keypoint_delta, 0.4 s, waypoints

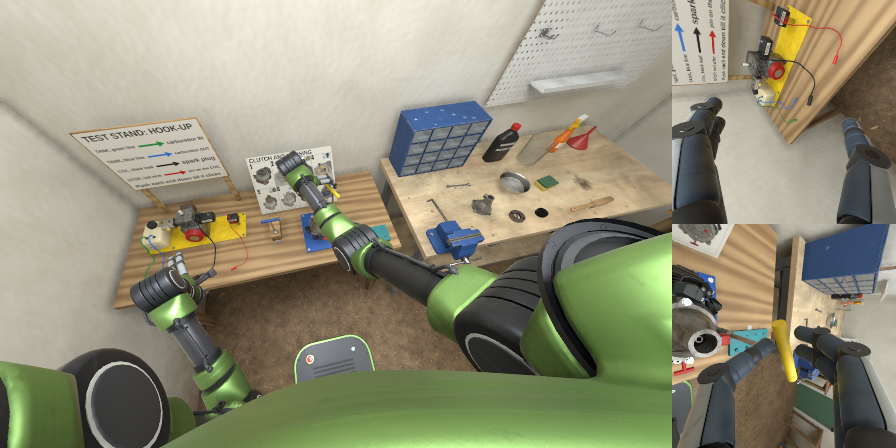R -25 695 598, 69 60 41, 52 -80 30, 23, tips 0 -20 145, 12 20 146, -12 20 147. L -457 686 235, -46 65 61, 39 76 -51, 126, tips 0 75 145, 12 -74 147, -12 -74 147. Base. Head -12 58. Camera 1834, 0 85 53, 100 0 0

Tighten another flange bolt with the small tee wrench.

R502499495494503505496495511t500500500i500500500m500500500 L500500500 B500500500
